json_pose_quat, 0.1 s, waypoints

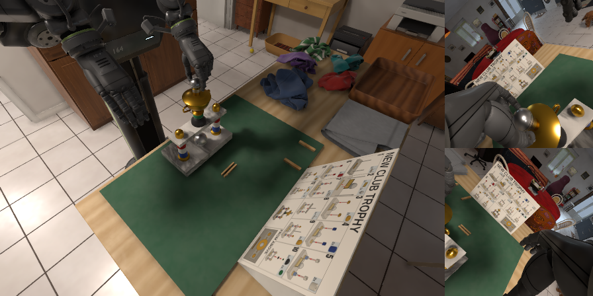R 403 -196 355, -7 -2 -100, 100 4 -7, 81, tips 13 -13 102, 18 92 103, 3 92 104, -11 92 101, -23 89 85. L 405 2 314, -1 -1 -100, -99 11 1, 26, tips 13 -12 104, 12 -66 105, 6 -36 62, -8 -33 55, -18 -33 50. Base. Camera 777 -321 657, -39 47 -79, 74 67 3
{"right": {"position": [0.403, -0.196, 0.355], "rotation": [0.020, -0.691, -0.722, 0.032], "gripper": 0.081, "thumb": [0.013, -0.013, 0.102], "index": [0.018, 0.092, 0.103], "middle": [0.003, 0.092, 0.104], "ring": [-0.011, 0.092, 0.101], "little": [-0.023, 0.089, 0.085]}, "left": {"position": [0.405, 0.002, 0.314], "rotation": [0.006, 0.668, -0.744, -0.001], "gripper": 0.026, "thumb": [0.013, -0.012, 0.104], "index": [0.012, -0.066, 0.105], "middle": [0.006, -0.036, 0.062], "ring": [-0.008, -0.033, 0.055], "little": [-0.018, -0.033, 0.050]}, "base": [0.000, 0.000, 0.000]}

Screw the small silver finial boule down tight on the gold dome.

{"right": {"position": [0.403, -0.198, 0.354], "rotation": [0.018, -0.693, -0.720, 0.028], "gripper": 0.080, "thumb": [0.013, -0.014, 0.101], "index": [0.018, 0.092, 0.102], "little": [-0.024, 0.090, 0.084]}, "left": {"position": [0.404, 0.001, 0.315], "rotation": [0.000, 0.834, -0.552, 0.001], "index": [0.012, -0.067, 0.105], "middle": [0.006, -0.036, 0.061], "ring": [-0.008, -0.034, 0.055]}}
